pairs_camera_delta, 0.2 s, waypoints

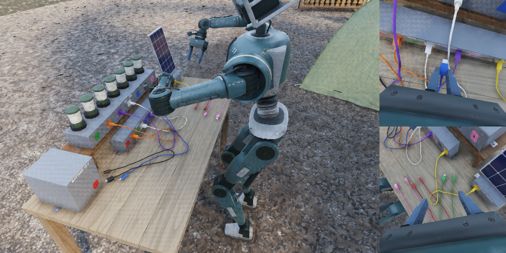R 25 -407 1498, -28 92 27, -73 -39 56, 75. L -173 -77 1292, -31 68 66, 31 -59 75, 17. Base. Camera 813, -5 -79 -61

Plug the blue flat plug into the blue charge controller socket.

R: position x=+0 y=+0 z=+0 | L: position x=-5 y=+29 z=+21 rotation rx=+0.1 ry=+0.0 rz=+0.0 grip=-17 | base forward=+0 left=+0 turn_left=+0.0
